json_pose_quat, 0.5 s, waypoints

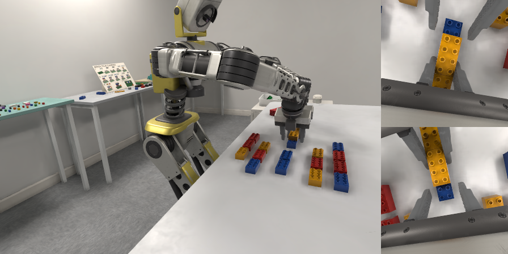R 434 -1 39, 3 42 -91, 100 -8 0, 54. L 437 66 22, -2 -42 -91, -100 5 0, 31. Base. Camera 476 -887 373, -45 84 -31, 89 45 -7
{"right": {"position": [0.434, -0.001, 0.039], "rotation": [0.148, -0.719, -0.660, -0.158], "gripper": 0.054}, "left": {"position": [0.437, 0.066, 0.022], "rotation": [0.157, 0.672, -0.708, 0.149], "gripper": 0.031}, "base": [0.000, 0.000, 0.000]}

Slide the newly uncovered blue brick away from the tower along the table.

{"right": {"position": [0.433, -0.002, 0.019], "rotation": [0.149, -0.716, -0.664, -0.158]}, "left": {"rotation": [0.157, 0.671, -0.709, 0.150], "gripper": 0.021}}
